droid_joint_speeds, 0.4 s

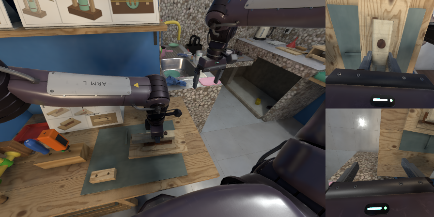R joints -23 141 24 90 -80 46 116, 484 -379 303, 0 0 -100, 0 100 0, 110. L joints 116 -5 -107 95 -68 24 -94, 390 -98 133, 0 0 -100, -97 24 0, 37. Torso joints 674. Base. Camera 132 -31 587, 66 -24 -71, -34 -94 0

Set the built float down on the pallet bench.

[0.00, 0.00, 0.00, 0.00, 0.00, 0.00, 0.00, 0.00, 0.00, 0.00, 0.00, 0.00, 0.00, 0.00, 0.00, 1.00, 0.000, 0.018, -0.016, -0.035]
